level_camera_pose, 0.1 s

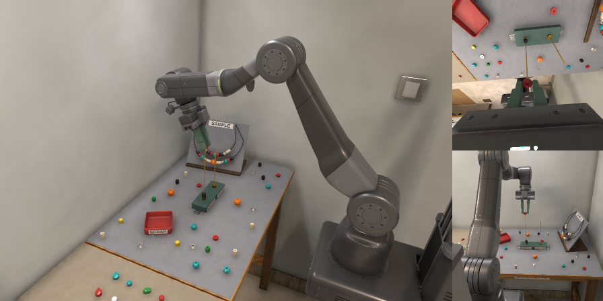R -44 496 977, 39 91 -17, 40 0 92, 19. Base. Camera 748, 3 47 88, 100 -5 0
R489624494539591483540500592019 B500500500

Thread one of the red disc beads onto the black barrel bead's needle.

R489626494539591483540500592015
